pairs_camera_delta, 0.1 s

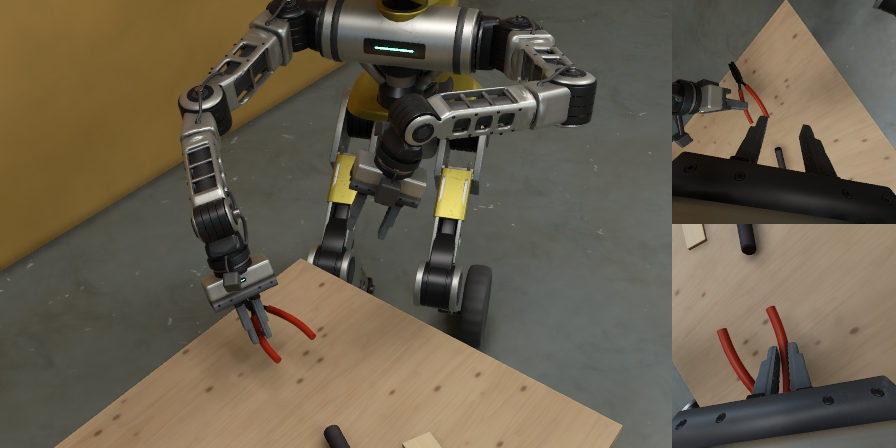R -126 180 1565, 32 89 33, -89 40 -22, 12. L 50 3 1512, -31 75 59, 95 27 15, 42. Camera 1174, -2 -79 -61

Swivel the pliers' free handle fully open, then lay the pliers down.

R: position x=+0 y=-20 z=-10 rotation rx=+3.5 ry=+7.9 rz=+2.7 grip=-12 | L: position x=-18 y=+21 z=-8 rotation rx=+0.4 ry=-8.1 rz=+3.1
